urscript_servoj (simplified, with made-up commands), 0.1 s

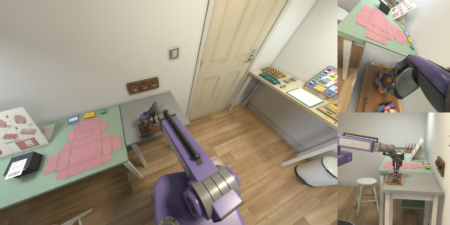R joints -18 82 29 33 -63 -66, 550 263 70, 0 0 -100, 29 96 0, 26, tips 15 27 122, 24 68 123, 6 68 123, -9 31 78, -18 32 69. Torso joints 641. Base. Camera 32 160 816, 63 -10 -77, -15 -99 0
servoj([-0.3059, 1.4322, 0.029, 0.5843, -1.1062, -1.1467])
rq_move(184)
set_thumb([0.015, 0.027, 0.122])
set_index([0.024, 0.068, 0.123])
set_middle([0.006, 0.068, 0.123])
set_ring([-0.009, 0.031, 0.078])
set_little([-0.018, 0.032, 0.069])
set_torso([0.641])
set_base([0.000, 0.000, 0.0000])

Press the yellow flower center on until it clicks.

servoj([-0.2791, 1.4359, 0.027, 0.5905, -1.1240, -1.1687])
set_thumb([0.016, 0.027, 0.122])
set_little([-0.018, 0.032, 0.070])
